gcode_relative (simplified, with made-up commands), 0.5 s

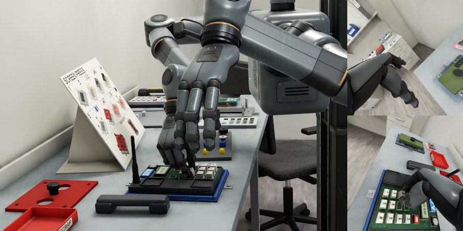R 315 181 47, -26 -4 -96, 52 84 -18, 5, tips 16 31 123, 25 61 125, 6 44 69, -13 41 61. L 283 597 248, -2 2 -100, -39 -92 -1, 96, tips 17 13 122, 29 -106 123, 6 -107 125, -18 -107 121. Base. Camera 297 1381 460, 4 -97 -23, -100 -2 -6

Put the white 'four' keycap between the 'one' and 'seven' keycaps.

T1 G91 G1 X2.1 Y1.3 Z-4.1 A0.0 B0.0 C0.0 S0.0
